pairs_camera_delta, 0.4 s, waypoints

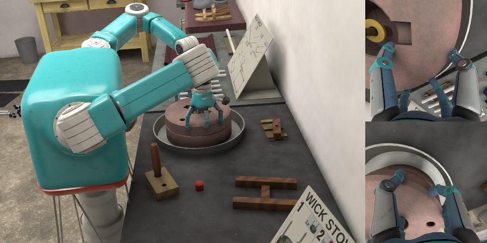R 74 9 1430, 6 88 46, -98 14 -14, 105, tips 0 -61 125, 15 0 119, 0 57 127, -76 0 120. L 34 -87 1618, 8 86 50, -98 17 -13, 107, tips 0 62 125, 76 0 121, 0 -58 126, -15 0 119. Base. Camera 785, -8 -88 -47

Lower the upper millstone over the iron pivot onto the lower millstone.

R: position x=+1 y=+2 z=+1 rotation rx=+0.4 ry=+0.8 rz=+0.0 grip=-15 thumb thumb_x=+0 thumb_y=+20 thumb_z=+2 index index_x=-17 index_y=+0 index_z=-11 middle middle_x=+0 middle_y=-25 middle_z=+0 ring ring_x=+42 ring_y=+0 ring_z=+6 | L: position x=-1 y=+4 z=+1 rotation rx=-1.8 ry=+0.7 rz=+0.3 grip=-16 thumb thumb_x=+0 thumb_y=-20 thumb_z=+3 index index_x=-42 index_y=+0 index_z=+7 middle middle_x=+0 middle_y=+25 middle_z=+1 ring ring_x=+18 ring_y=+0 ring_z=-11 | base forward=+0 left=+0 turn_left=-0.1
